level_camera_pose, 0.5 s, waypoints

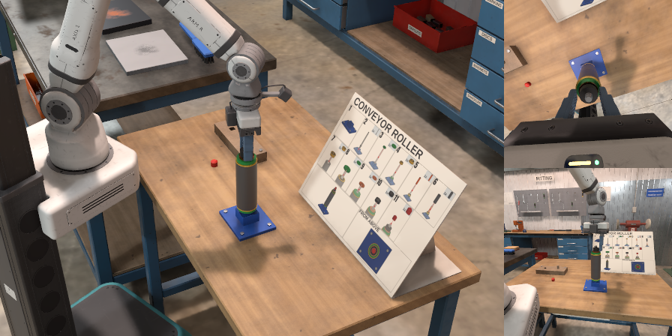R -17 928 1357, -1 100 0, 18 0 -98, 39. Camera 1943, 0 59 81, 100 0 0
R496732589499600500518500402039

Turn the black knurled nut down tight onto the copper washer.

R496732589499600500516500401002
